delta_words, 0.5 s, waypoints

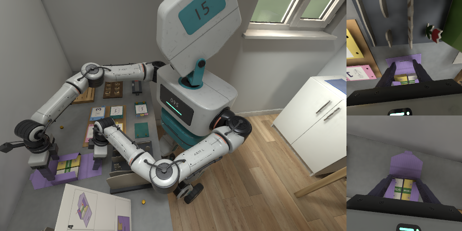R -472 705 308, -15 99 -4, -28 0 96, 86. L -310 724 357, -35 93 -9, 27 0 -96, 60. Base. Camera 1569, 6 72 69, 100 -9 0

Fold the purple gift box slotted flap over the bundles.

R left 1 down 2 tipaway 0 L right 32 down 12 away 10 tipaway 6 tipright 23 close 34 B500500500
